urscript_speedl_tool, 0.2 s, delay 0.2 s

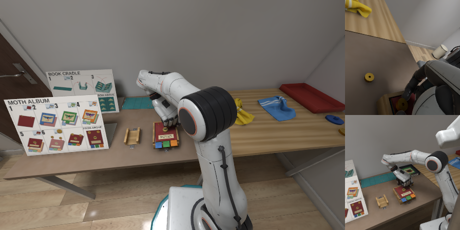R -13 539 466, -1 100 1, 79 1 -61, 11, tips 23 43 154, 25 89 155, 9 62 91, -14 58 82, -31 59 74. Base. Camera 594, 0 70 71, 100 0 0

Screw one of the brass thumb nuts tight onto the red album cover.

speedl(in_tool([0.001, 0.008, -0.004, 0.02, 0.01, -2.10]), a=5)
rq_move(233)
set_thumb([0.004, 0.005, 0.002])
set_index([-0.005, 0.010, 0.003])
set_middle([0.000, -0.002, 0.073])
set_ring([0.001, -0.005, 0.060])
set_little([0.003, -0.015, 0.055])
set_base([0.000, 0.000, 0.00])
